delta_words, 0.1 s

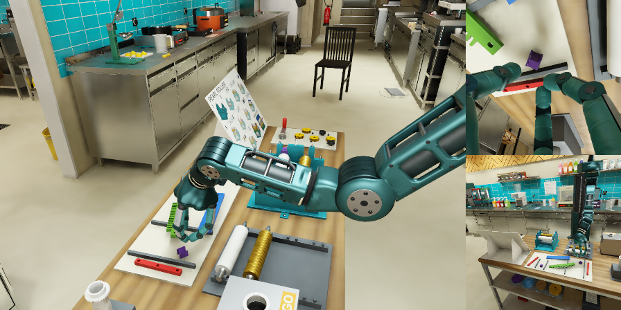R -117 520 596, -23 97 -9, 38 0 -92, 20, tips 0 -37 153, 8 5 152, -8 5 153. Base. Camera 603, -1 47 88, 100 3 0

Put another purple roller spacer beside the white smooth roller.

R left 3 down 10 ccw 3 close 1t500501500i500500500m500500500 B500500500
